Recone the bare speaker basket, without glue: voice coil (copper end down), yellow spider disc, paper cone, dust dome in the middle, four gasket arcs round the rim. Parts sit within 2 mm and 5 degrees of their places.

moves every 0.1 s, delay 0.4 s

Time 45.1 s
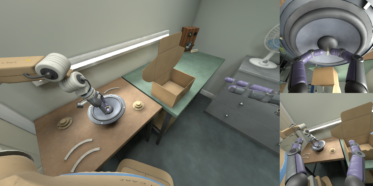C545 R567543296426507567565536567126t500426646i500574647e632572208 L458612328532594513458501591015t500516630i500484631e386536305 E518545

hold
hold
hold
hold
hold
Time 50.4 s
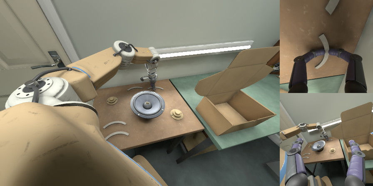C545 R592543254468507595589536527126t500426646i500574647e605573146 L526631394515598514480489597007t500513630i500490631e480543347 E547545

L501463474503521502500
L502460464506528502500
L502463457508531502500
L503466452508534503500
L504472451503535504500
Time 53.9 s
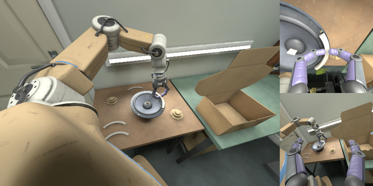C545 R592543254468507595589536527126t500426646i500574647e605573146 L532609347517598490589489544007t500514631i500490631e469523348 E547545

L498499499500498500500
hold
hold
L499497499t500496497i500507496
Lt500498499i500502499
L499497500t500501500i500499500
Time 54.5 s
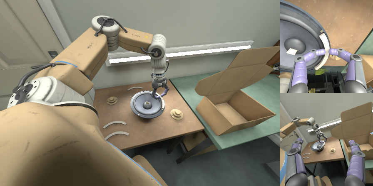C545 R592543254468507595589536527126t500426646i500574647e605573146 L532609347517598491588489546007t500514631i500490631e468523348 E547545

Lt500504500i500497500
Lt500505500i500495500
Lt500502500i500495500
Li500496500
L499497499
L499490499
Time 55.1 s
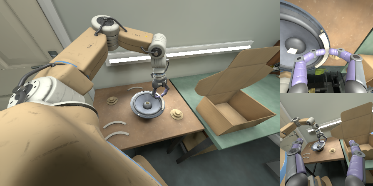C545 R592543254468507595589536527126t500426646i500574647e605573146 L532609347517598491588489546009t500515631i500490631e468523348 E547545

L499481499501499499500
L499469499505499498500
L498459498509499497500
L498454498514499496500
L498457498518498495500e494468488
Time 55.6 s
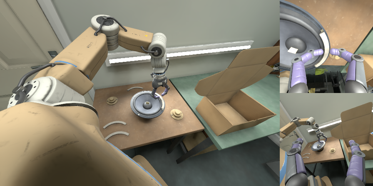C545 R592543254468507595589536527126t500426646i500574647e605573146 L532607346517598491588489546016t500517631i500484631e468522348 E547545

L499469498517498495500e498469486
L499483498512499497500
L499493499506500498500
hold
hold
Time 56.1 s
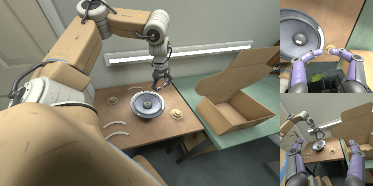C545 R592543254468507595589535528126t500426646i500574647e605573146 L532588346523597511586475544016t500517631i500484631e463510345 E547545

hold
hold
hold
B496500504
B483500517
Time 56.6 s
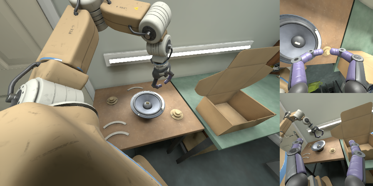C545 R592543254468507595589536527126t500426646i500574647e605573146 L532584347527594522584466542016t500517631i500484631e462505343 E547545

B467499534
B456498546
B452498550
B458499543
B470499530
hold
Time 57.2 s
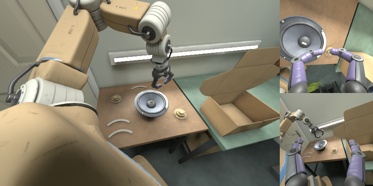C545 R591543254468507594589536527126t500426646i500574647e604573144 L531584346526594522585467542016t500517631i500484631e461505341 E547545

hold
hold
hold
hold
L497498498
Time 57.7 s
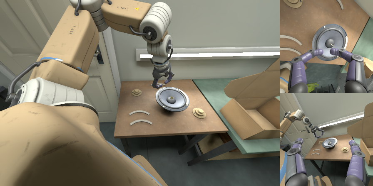C545 R592543255468507595589535527126t500426646i500574647e607573147 L532583347527594522584466542016t500517631i500484631e464505344 E547545

hold
hold
hold
hold
L495497496498495501500t500501500i500498500
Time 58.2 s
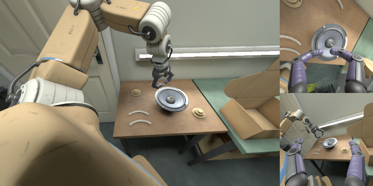C545 R592543254468507595589535527126t500426646i500574647e605573146 L532584346527594522584466542016t500517631i500484631e463505343 E547545

L491498492495489502500t500506500i500493500
L483507485493482502500e502497498
L476519479491476502500e500498499
L470529474491471501500e499506504
L468535472491470500500e501514507
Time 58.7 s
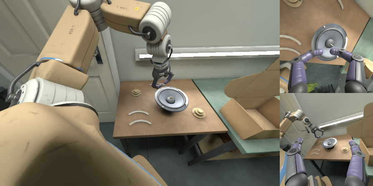C545 R592543254468507595589536527126t500426646i500574647e605573146 L531584346525594521584467544016t500517631i500484631e463505342 E547545

L469538472492471501500e506517508
L470538473492471504500e513517506
L471539473491471509500
L472540474490471513500
L476537478492474514500
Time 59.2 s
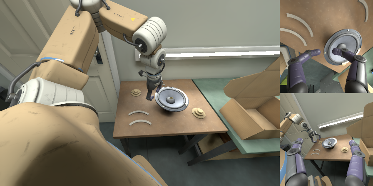C545 R592543254468507595589536527126t500426646i500574647e605573146 L519595335515597516557478579029t500523631i500478631e463507344 E547545

L480533482494477513500
L486525487496483510500
L491517492498489506500
L495508497
L498502499500498500500
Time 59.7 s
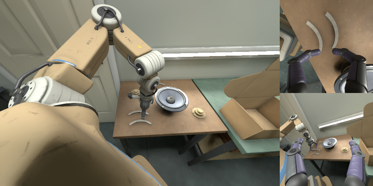C545 R592543254468507595589536527126t500426646i500574647e605573146 L504616322493600505513496599029t500523631i500477631e473518346 E547545

hold
hold
L499503501t500494500i500505500
L499508501500501500500
L499511501i500505500
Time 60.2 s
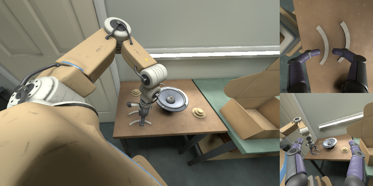C545 R592543254468507595589536527126t500426646i500574647e605573146 L500624318483599499495500600029t500523631i500477631e478525346 E547545

L499511500t500497500i500505500
L499510500i500505500
L499508500t500498500i500505500
L499504500t500497499i500505499
Lt500496499i500505499
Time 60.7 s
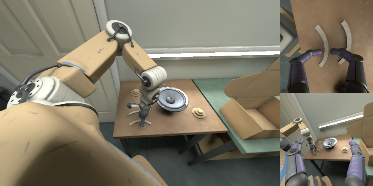C545 R592543254468507595589536527126t500426646i500574647e605573146 L500627318483598499495500600019t500517631i500482631e478527346 E547545

Lt500496500i500505500
Lt500496500i500505500
Lt500500499i500501499
Lt500499498i500504497
Lt500497497i500507495
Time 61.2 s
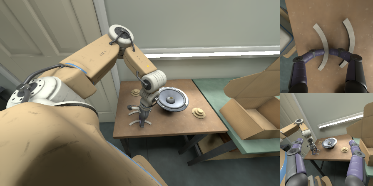C545 R592543254468507595589536527126t500426646i500574647e605573146 L500631318483599499495500600009t500514630i500488630e479530346 E547545

Lt500496497i500508495
Lt500495497
hold
L499498499
L499491500500502500500
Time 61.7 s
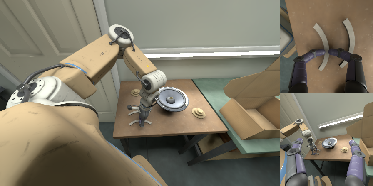C545 R592543254468507595589536527126t500426646i500574647e605573146 L500631318483599499495500600007t500513630i500490630e479530346 E547545

L500484500499505499500
L504477500498513498500
L508473501498522496500
L514471502498531494500
L517474502498536492500
L519476502500539491500
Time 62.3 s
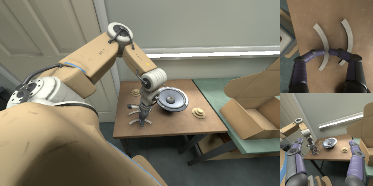C545 R592543254468507595589536527126t500426646i500574647e605573146 L500628318483599499498501600007t500513630i500490630e478527346 E547545

L520479502502539491500
L521480502504540491500
L521482502505540492500e497488497
L521483502505540493500e498489496
L522485502506540495500e502490495
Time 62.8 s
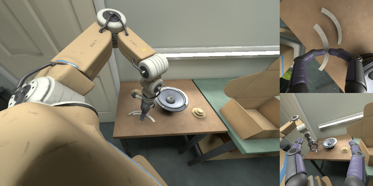C545 R592543254468507595589536527126t500426646i500574647e605573146 L508615319495600503550500586007t500513630i500490630e475518345 E547545

L523486503507540497500
L523487503507539499500
L523488503506540501500
L522489503505540502500
L523490504504539503500e510494493
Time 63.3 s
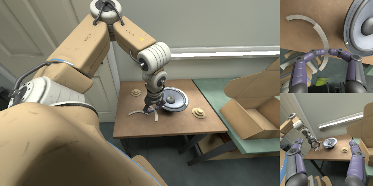C545 R592543254468507595589536527126t500426646i500574647e605573146 L520606320512599508594486532007t500513630i500490630e474512343 E547545

L523491503504540503500e513494491
L523494503504540503500e515496491
L523496503503541502500e516498491
L521499503503540502500
L520502503503540500500
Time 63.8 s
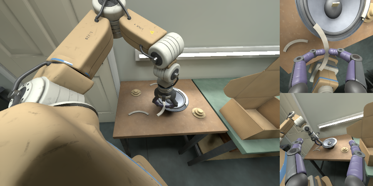C545 R592543254468507595589536527126t500426646i500574647e605573146 L533600322516598507591488461007t500513630i500490630e478509340 E547545

L518507503504537499500
L515511502504533498500
L510515501504525498500
L504514501503516498500
L500509500501508499500
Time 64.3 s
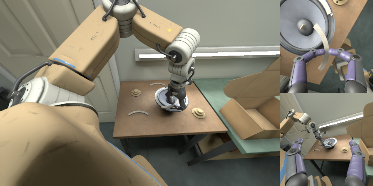C545 R592543254468507595589536527126t500426646i500574647e605573146 L545600324515599502543495410007t500513630i500490630e486508335 E547545

L499502500
L498499500500500499500
L498499500
hold
L499499500500500500500
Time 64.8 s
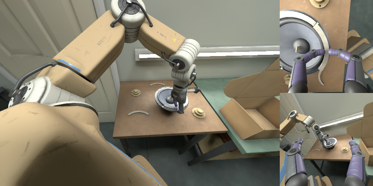C545 R591543254468507595589536527126t500426646i500574647e605573146 L550606324517599501505500400007t500513630i500490630e490511335 E547545

L499501499500501500500
L498503499
L498503499500501500500
L498503499500501500500
L499504499
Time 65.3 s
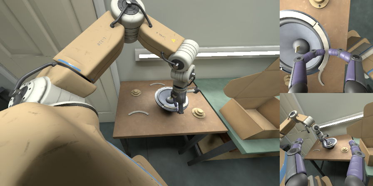C545 R592543254468507595589536527126t500426646i500574647e605573146 L550606324518598501505500400007t500513630i500490630e490511335 E547545

L499504499
hold
hold
hold
Lt500498499i500505498
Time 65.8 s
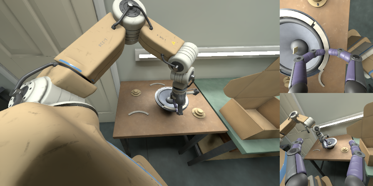C545 R592543254468507595589536527126t500426646i500574647e605573146 L550609324518598500503500400007t500513630i500490630e491513335 E547545

L498498500t500499500i500501500
Lt500502500i500498500
Lt500504500i500496500
hold
Lt500501500i500496500
L499497500t500503500i500494500
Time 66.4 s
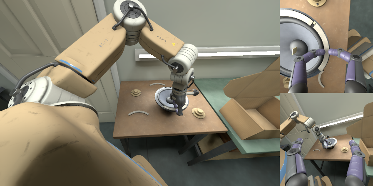C545 R592543254468507595589536527126t500426646i500574647e605573146 L550609324518598501503500400007t500513630i500490631e491513335 E547545

L498490500t500506500i500491500
L494483501
L480482504502500498500t500504500
L463487507504500497500i500498500
L450497509506500497500
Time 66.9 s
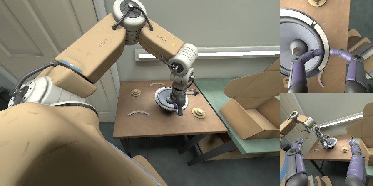C545 R592543254468507595589536527126t500426646i500574647e605573146 L550609324518598500503500400015t500517630i500485631e491513335 E547545

L444506510507500497500
L442512511505500499500e458511519
L443516511501500502500e456521520
L445521511497500504500e451532521
L447524511494500504500e445540518
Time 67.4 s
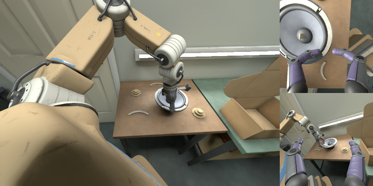C545 R591543254468507595589536528126t500426646i500574647e605573146 L537603327521598506503505400029t500523630i500477631e478508340 E547545

L454526510493500503500
L462528508495501502500
L477524505497500501500e476526502
L489517502499500501500e490519502
L495509500
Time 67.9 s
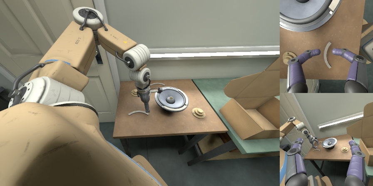C545 R592543254468507595589536528126t500426646i500574647e605573146 L509612332520598506503505400029t500523630i500477631e452520350 E547545

L499502500
hold
hold
hold
hold
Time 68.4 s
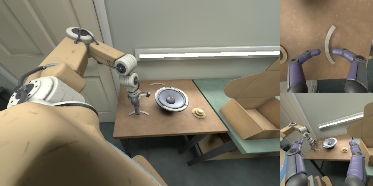C545 R592543254468507595589536527126t500426646i500574647e605573146 L498624335518598500502500400029t500523630i500477631e440532351 E547545

L499503499t500494500i500505500
L499508499
L499511500i500505500
L499511500500501500500t500497500i500505500
L499510499i500505500
L499508499t500498500i500505500
Lt500497500i500505500
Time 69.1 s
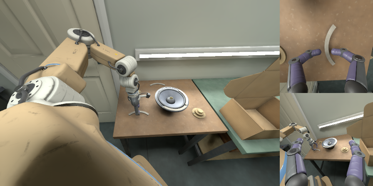C545 R592543254468507595589536527126t500426646i500574647e605573146 L498626335517599500502500400022t500519630i500480631e441533351 E547545

Lt500497500i500505500
Lt500496500i500505500
Lt500496500i500505500
Lt500500499i500501499
Lt500499498i500504497
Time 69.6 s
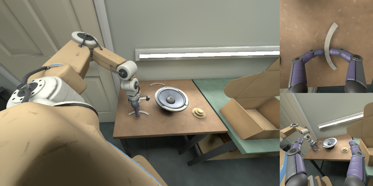C545 R592543254468507595589536527126t500426646i500574647e605573146 L498631335517599500501500400012t500515630i500487631e442535351 E547545

Lt500497497i500507495
Lt500495497i500508495
hold
Lt500494497
L500498499
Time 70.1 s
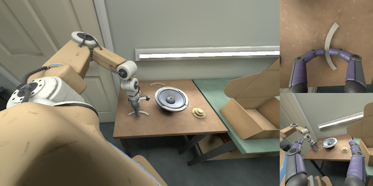C545 R592543254468507595589536527126t500426646i500574647e605573146 L498631335517599500501500400007t500513630i500490631e441535351 E547545

L500491500
L500482500500498500500
L502469500500494500500
L505459501500488501500
L512453504500477501500e514468496
L519451506501467501500e525464495
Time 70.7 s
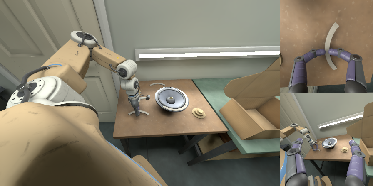C545 R592543254468507595589536527126t500426646i500574647e605573146 L498629335517599500501500400007t500513630i500490630e441535351 E547545

L523458508501461500500
L525470509501460499500
L526480510500458498500e534476492
L527486510499458498500e535479491
L526493510498459499500e536489492
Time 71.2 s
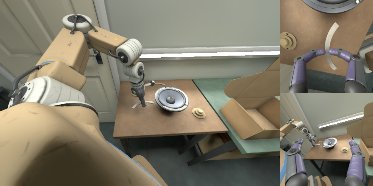C545 R592543254468507595589536527126t500426646i500574647e605573146 L504607337515599507538501408007t500513630i500490630e445522350 E547545

L525499509498460500500e539496492
L523506508499462501500e541497490
L520511508501466501500e540501489
L513514505502475500500
L506514503502484500500
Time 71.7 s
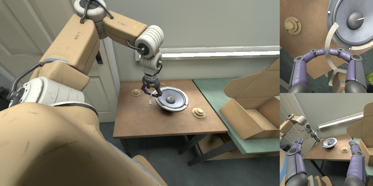C545 R592543254468507595589536527126t500426646i500574647e605573146 L517599343508599514591498458007t500513630i500490630e462512346 E547545

L501508501501492499500
L500502500
hold
hold
L499501499500500500500
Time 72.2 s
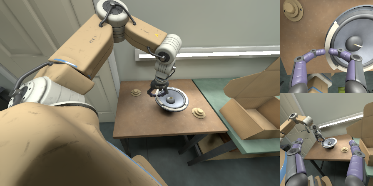C545 R592543254468507595589536527126t500426646i500574647e605573146 L525606346499598517600500504007t500513630i500490630e478513342 E547545

L499503499500499500500
L499503499
L500503500500499499500
L499503500
L499503500
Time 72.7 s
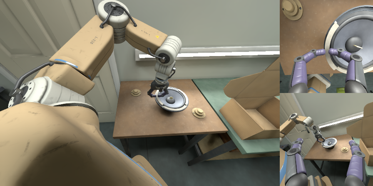C545 R592543254468507595589536527126t500426646i500574647e605573146 L525607346500598517600500505007t500513630i500490630e478514342 E547545

hold
hold
hold
Lt500497498i500504498
Lt500500501i500501500
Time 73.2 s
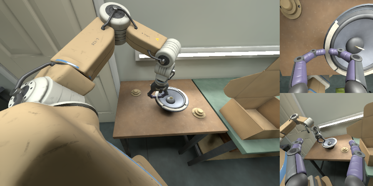C545 R592543254468507595589536527126t500426646i500574647e605573146 L525609346500598517600499506007t500513630i500490630e479515343 E547545

Lt500502500i500498500
Lt500504500i500496500
Li500494500
Lt500501500
hold
hold
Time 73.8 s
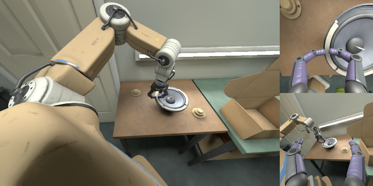C545 R592543254468507595589536527126t500426646i500574647e605573146 L526609346500598517600499506008t500514630i500490631e479516343 E547545

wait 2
L498491500t500507500i500493500
L498481501500501500500
L499471509501507499500
L499468521502514497500
L499478537505522494500
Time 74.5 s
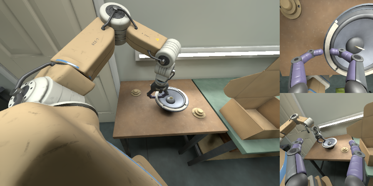C545 R592543254468507595589536527126t500426646i500574647e605573146 L526609346500598517600499506015t500516630i500484631e479516343 E547545

L498493550508528493500
L499508556511529495500
L499517556511528498500e485523512
L500522555510527502500e495528511
L500525552508525505500e505528508
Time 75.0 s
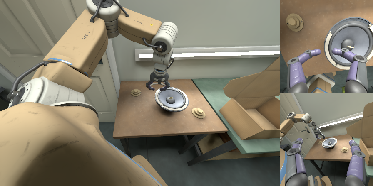C545 R592543254468507595589536528126t500426646i500574647e605573146 L526597354508598520599495487029t500523630i500478631e470510344 E547545

L500529551506525506500e516525504
L500532548505524506500
L500531543504523504500
L500529536504520502500
L500524524504515500500
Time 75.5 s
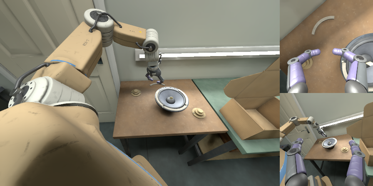C545 R592543254468507595589536527126t500426646i500574647e605573146 L527606382520594527581500441029t500523630i500478631e464520349 E547545

L500517513504510499500
L499509505
L499503501501502500500
hold
hold
